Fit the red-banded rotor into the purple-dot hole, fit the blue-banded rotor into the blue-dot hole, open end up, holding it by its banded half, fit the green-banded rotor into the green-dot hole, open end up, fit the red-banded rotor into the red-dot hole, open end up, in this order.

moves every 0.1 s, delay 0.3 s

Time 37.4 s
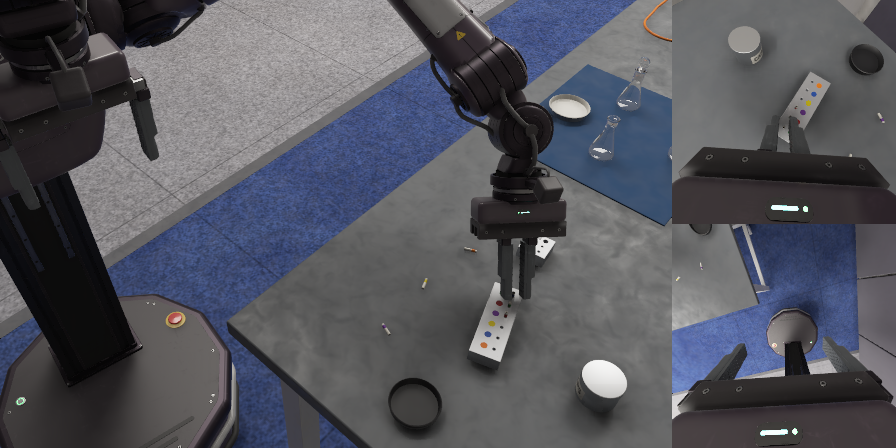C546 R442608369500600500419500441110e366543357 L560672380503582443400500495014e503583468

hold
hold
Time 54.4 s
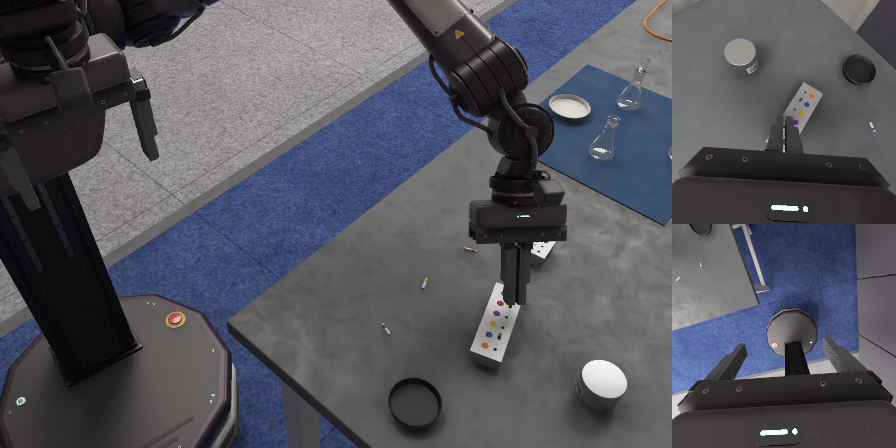C546 R442608368500600500419500441110e366543357 L559669376503582443400500495003e503582467

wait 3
L499501501
L499503501
hold
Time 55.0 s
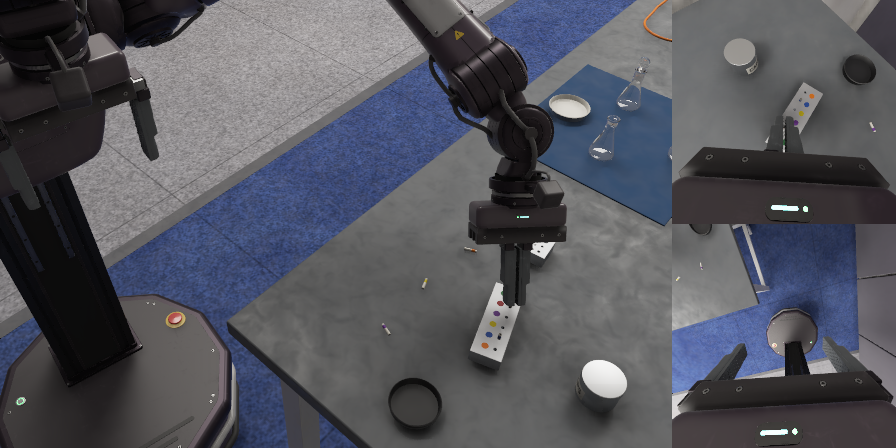C546 R442608369500600500419500441110e366543357 L558670376503582443400500495003e503582466

hold
hold
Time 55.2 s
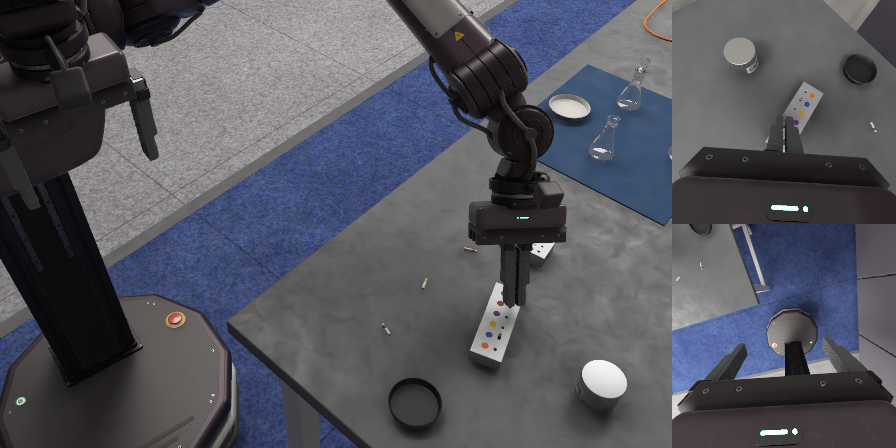C546 R442608369500600500419500441110e366543357 L559670376503582443400500495003e503582466

L498499501
L498501501
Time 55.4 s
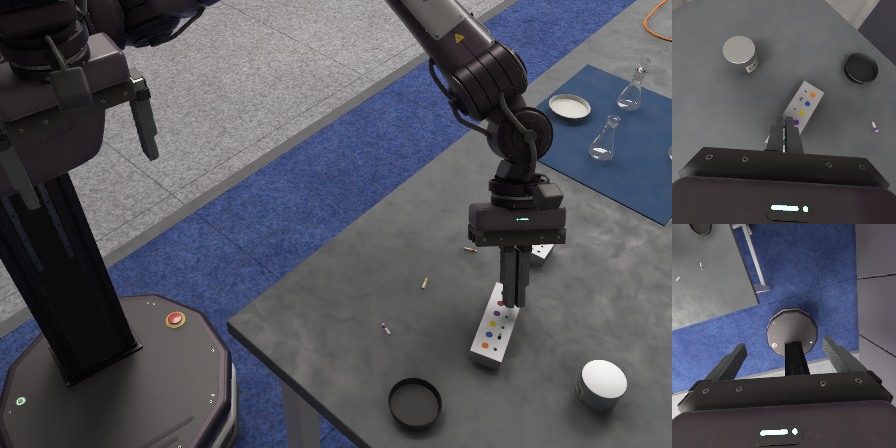C546 R442608369500600500419500441110e366543357 L559671376503582443400500495003e503583466

L498502501
L499502501
L499501500
hold
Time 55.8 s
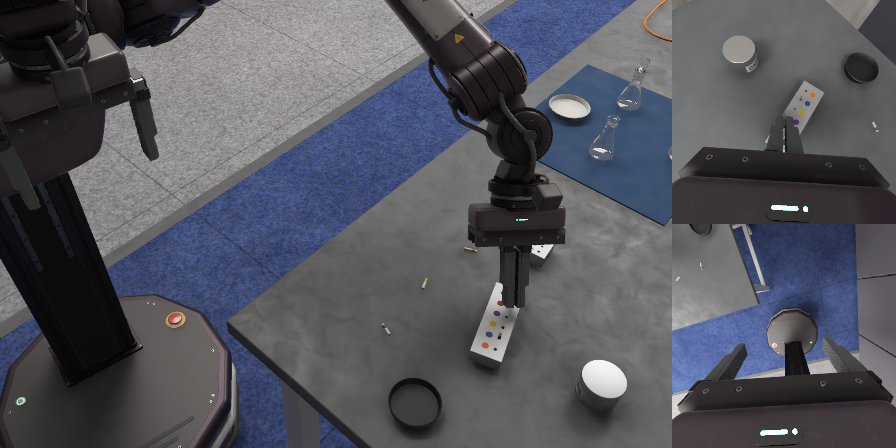C546 R442608369500600500419500441110e366543357 L558671376503582443400500495003e503583466

hold
hold
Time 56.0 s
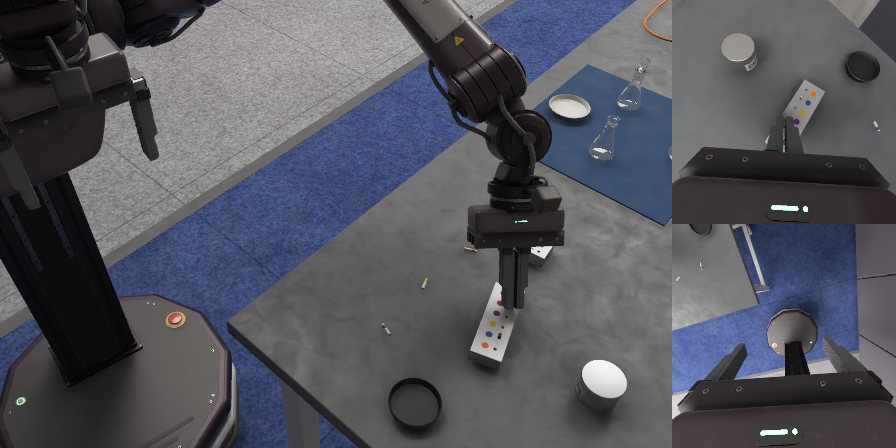C546 R442608369500600500419500441110e366543357 L559672377503582443400500495003e503583466

L498499501500500499511
hold
hold
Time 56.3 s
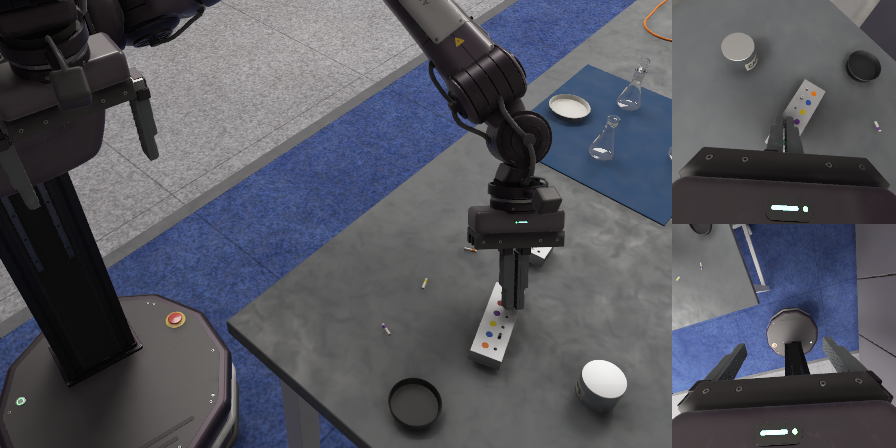C546 R442608369500600500419500441110e366543357 L559672377503582443400500495003e503583466

hold
hold
